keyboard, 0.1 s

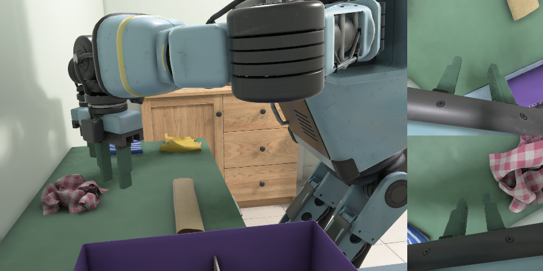R -285 285 867, 0 100 -1, -36 -1 -93, 25. L -163 239 572, -1 100 0, 79 1 -61, 41. Base. Camera 1153, -1 28 96, 100 4 0

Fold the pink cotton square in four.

R> d1 f1 s5 e4
